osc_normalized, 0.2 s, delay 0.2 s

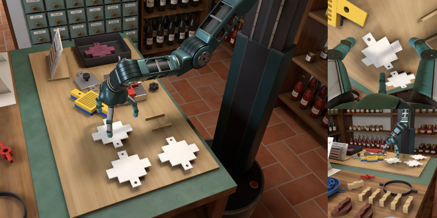R 591 -136 76, -1 0 -100, -17 99 0, 134, tips 0 -76 152, 65 38 153, -65 37 153. Base. Camera 1082 557 856, -55 -52 -65, -72 69 6

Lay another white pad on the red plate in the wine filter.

[0.005, 0.006, -0.003, 0.000, 0.000, 0.000, -0.81, 0.000, 0.000, 0.000, 0.000, 0.000, 0.000, 0.000, 0.000, 0.000, 0.000, 0.000, 0.000]
